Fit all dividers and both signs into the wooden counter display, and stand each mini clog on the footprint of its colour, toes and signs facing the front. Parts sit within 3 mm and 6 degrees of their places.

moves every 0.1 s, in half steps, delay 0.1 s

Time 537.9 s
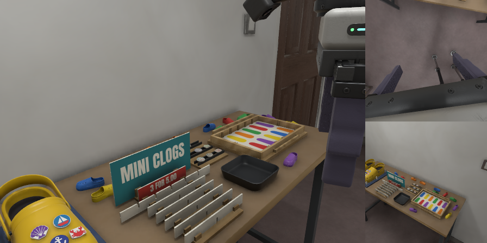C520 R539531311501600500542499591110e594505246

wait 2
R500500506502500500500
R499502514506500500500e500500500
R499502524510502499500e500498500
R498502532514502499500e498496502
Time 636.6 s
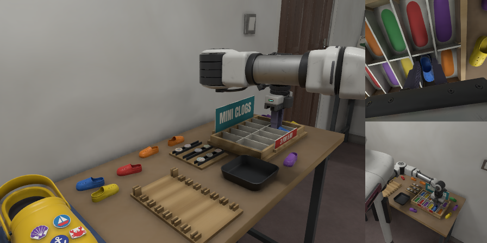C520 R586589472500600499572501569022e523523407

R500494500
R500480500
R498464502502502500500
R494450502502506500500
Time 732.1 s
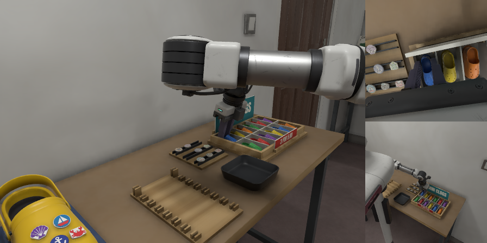C520 R536588458484597518572500569022e505514367

R508444500498500498500
R528434501496500496540e505464510
R556430505492500494540e512460533
R580430510489500489540e517466551
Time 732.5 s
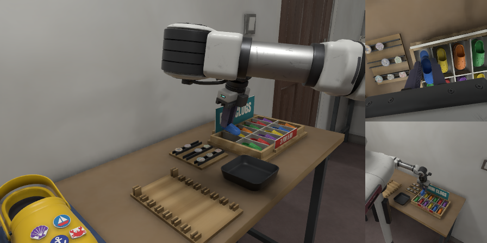C520 R542575458486598515572500569022e506507370

R590432511487500487540e521470557
R592432509487500487540e525470559
R590432509487500487540e527474559
R584440508489500489540e527478555
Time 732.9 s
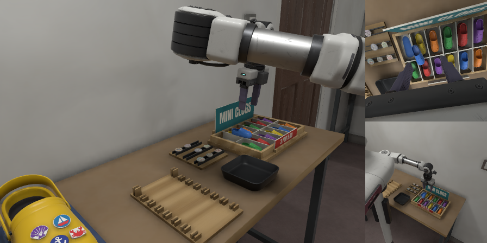C520 R561560460495600505572500569074e511501382

R570454508491500490536e526482547
R552472505492502492500
R532492504
R516504501498500498500
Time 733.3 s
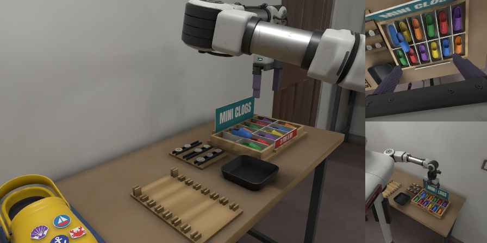C520 R572553461500600500573500568110e515499390

R504506500
hold
hold
hold
R490506499502498502460
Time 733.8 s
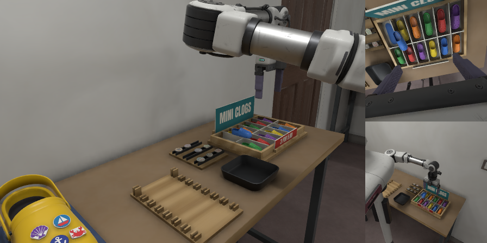C520 R573554461500600500573500569110e515499390

R476516497504496504460
R454530494508494508460
R434542493513490513500
R420552490515488517500e475506445
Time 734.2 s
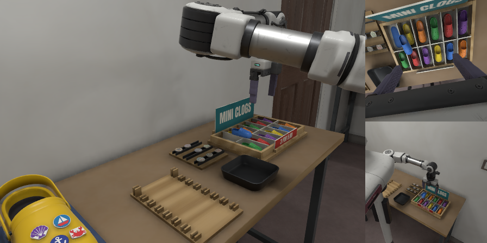C520 R564560460495600505569500572099e512501384

R415554488515488517460e477506443
R424552490513488517460
R442546491511490513464
R466534494
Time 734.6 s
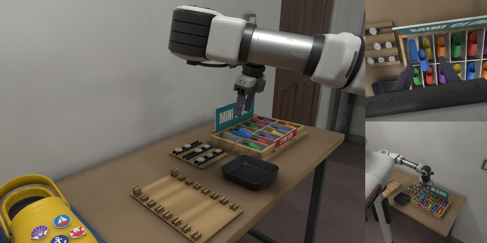C520 R549571458483598514563500578041e508503375

R484524497502498504500
hold
R500504500
R500500500
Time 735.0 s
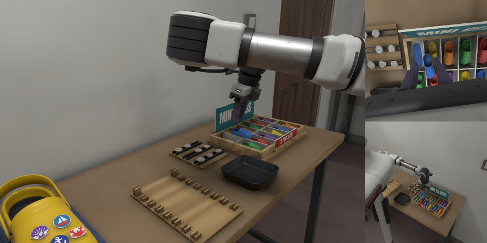C520 R547574458481597515562500578034e507505374

hold
R500502500
R500512500502500500500
R500522500
R500530500e500512504
R502534500500502500500e498512502
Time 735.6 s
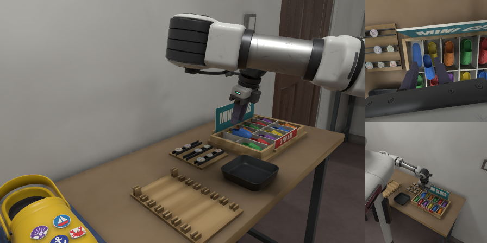C520 R547577457481597515562500578034e507507374

R502532500e498514502
R500524500e500512504
R500512500
R500504500
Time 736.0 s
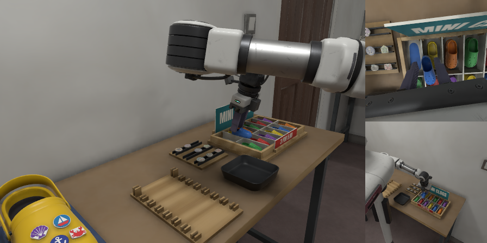C520 R547583458481597515563500578034e507509375

hold
R500500500500500500466
hold
hold
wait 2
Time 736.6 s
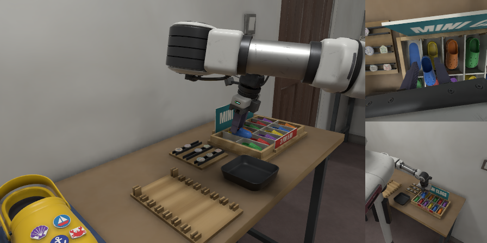C520 R547583458481597515563500578021e507509375

hold
R500498500
R500490500
R498480500
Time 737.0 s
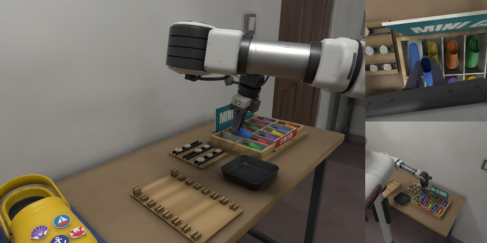C520 R547583458481597516563500578020e507509375

R492470500500502500500
R484466499500506500500
R464476500500512500500
R450494499500516500500e492494464
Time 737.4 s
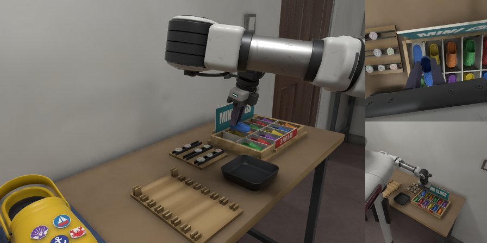C520 R543577458482597516567500575020e506507371

R454512498500516500500
R470520498500512500500
R486522501
R494520500
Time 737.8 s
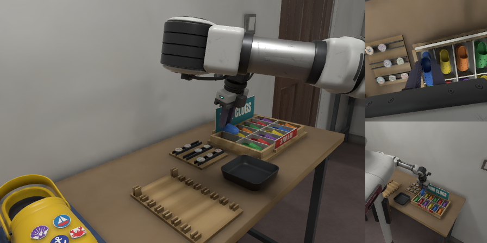C520 R536580457484597518573500569020e505508367

R500512500
hold
hold
hold
R500512500
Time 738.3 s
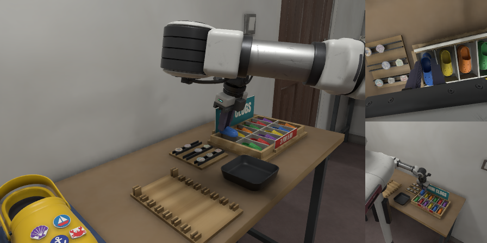C520 R536581457483597518573500569020e505509367

R502522500498500500500
R502528500
R502528500
R500524500
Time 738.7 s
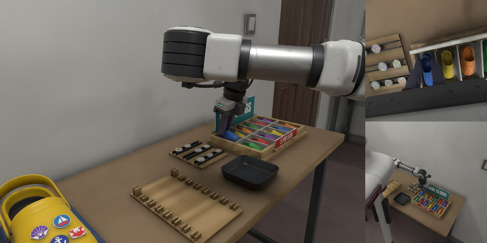C520 R536587457484597517573500569020e505512368

R500518500500500500514
R500512500500500500509
hold
hold
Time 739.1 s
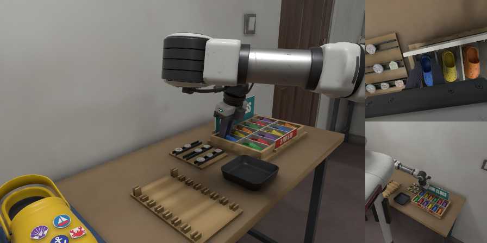C520 R536589457483597517573500569020e505514368

hold
hold
hold
hold
hold
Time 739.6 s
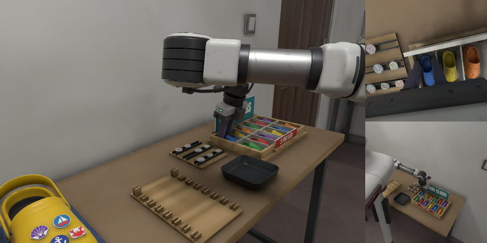C520 R536589457483597517573500569025e505514368

hold
R500500500500500500497
hold
R500498500
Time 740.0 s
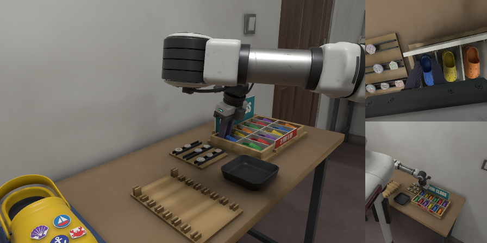C520 R536589457483597517573500569022e505514368

R500490500e500488498
R500480500e500482496
R500474500
R500474500
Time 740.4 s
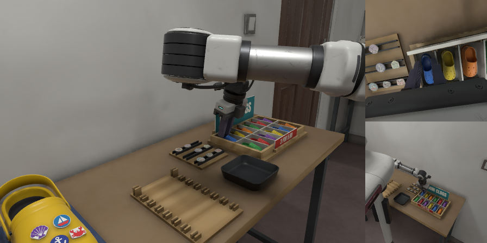C520 R536586457483597517573500569022e505511368

R500478500
R502486500
hold
R500500500
